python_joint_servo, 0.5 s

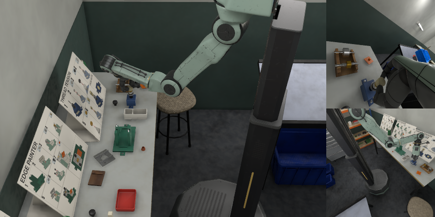R joints 5 28 71 -35 -113 108, 595 -163 97, 1 0 -100, -55 -84 0, 11, tips 22 35 129, 24 76 131, 8 54 76, -14 51 67. Torso joints 743. Base. Camera -103 1222 1313, 26 -70 -66, -94 -34 -1
arm.servo_j([0.088, 0.485, 1.231, -0.615, -1.975, 1.893])
arm.gripper.move(0.011)
arm.move_thumb(0.022, 0.035, 0.129)
arm.move_index(0.024, 0.076, 0.131)
arm.move_middle(0.008, 0.054, 0.076)
arm.move_ring(-0.014, 0.051, 0.067)
torso.move(0.743)
base.move(0.000, 0.000, 0.000)

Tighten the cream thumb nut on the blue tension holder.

arm.servo_j([0.096, 0.281, 1.551, -0.633, -1.677, 1.278])
arm.gripper.move(0.016)
arm.move_thumb(0.022, 0.030, 0.129)
arm.move_index(0.023, 0.080, 0.130)
arm.move_ring(-0.014, 0.050, 0.067)
